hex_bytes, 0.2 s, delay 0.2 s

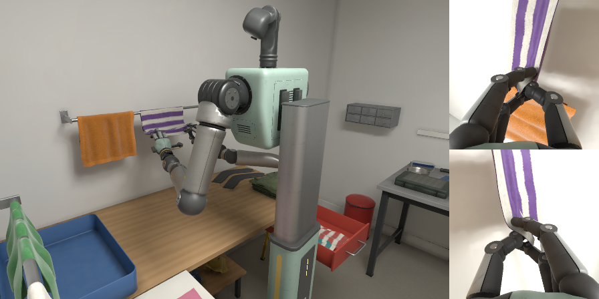R -195 337 1455, -74 -38 55, 31 -92 -23, 0, tips 0 0 143, 23 -11 140, 0 15 150, -23 -14 139. L -342 336 1323, -45 -39 80, -19 92 34, 0, tips 0 0 143, 23 10 142, 0 -15 150, -23 14 139. Base. Camera 1550, 0 30 95, 100 -1 0

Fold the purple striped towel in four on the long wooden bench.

80B94386186D80580AFFF8008008008008008008008008008008008007FD6B1864786807809FEF800800800800800800800800800800800800800800800
